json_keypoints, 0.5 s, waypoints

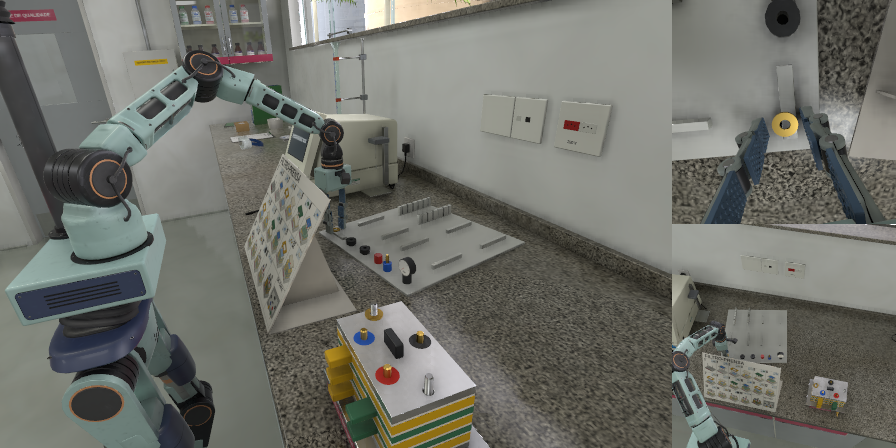R 568 204 36, -1 0 -100, -93 -38 1, 38. Base. Camera 268 -787 498, 27 87 -41, 95 -32 -7
{"arm": {"points": [570.2, 203.9, 156.4, 595.4, 215.1, 36.1, 541.4, 193.0, 36.8]}, "base": [0.0, 0.0, 0.000]}

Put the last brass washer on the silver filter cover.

{"arm": {"points": [569.9, 203.6, 157.0, 584.8, 211.0, 36.9, 551.8, 197.4, 37.2]}, "base": [0.0, -0.1, 0.000]}
